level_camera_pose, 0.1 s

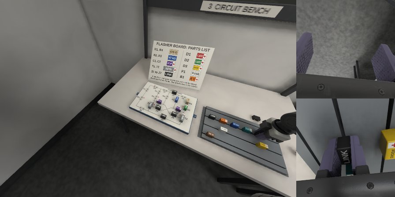R 604 536 173, 0 100 0, -46 0 -89, 18. L -564 291 66, 0 100 0, 43 0 90, 94. Base. Head -25 52. Camera 555, 0 79 62, 100 0 0
R651634293500600500454500411018 L359573266500600500543500590094 B500500500 E500500

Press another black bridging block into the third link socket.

R651634293500600500454500411000
